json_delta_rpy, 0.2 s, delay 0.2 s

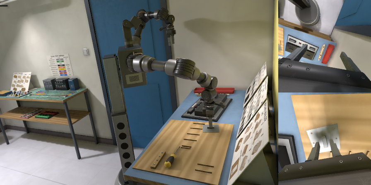R 485 -436 40, 0 1 -100, -33 -94 -1, 33. L 430 290 509, 0 0 -100, 44 90 0, 110. Base. Camera 25 -1750 738, 2 95 -30, 99 -7 -15

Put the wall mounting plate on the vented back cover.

{"right": {"position": {"x": 0.1, "y": -0.4, "z": -0.5}, "grip": 0.20}}
